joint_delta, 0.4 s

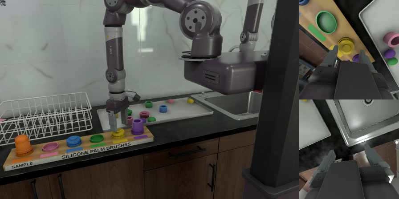R joints 12 8 52 113 -6 -1 5, 327 -244 200, 12 -3 -99, -21 -98 0, 94. L joints 41 53 28 96 0 1 0, 312 410 70, 0 0 -100, 66 -75 0, 67. Torso joints 917. Base. Camera -492 554 451, 89 -32 -31, -34 -94 -2

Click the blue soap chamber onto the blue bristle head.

R499498502499501501499500 L337484492509491515513500 B500500500
